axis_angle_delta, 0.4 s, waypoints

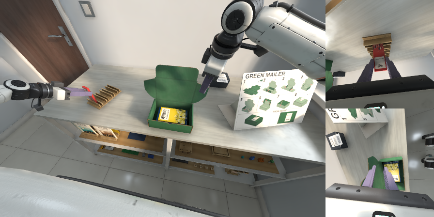R 547 -88 1025, 28 1 -96, -91 32 -26, 30. L 548 555 890, 74 -23 -63, 30 95 0, 43. Base. Head 11 49. Camera 147 15 1314, 64 13 -75, 19 -98 0

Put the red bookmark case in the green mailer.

left position: -1.2 -3.7 5.5; gripper: 3.3
base: 0.0 0.0 0.0
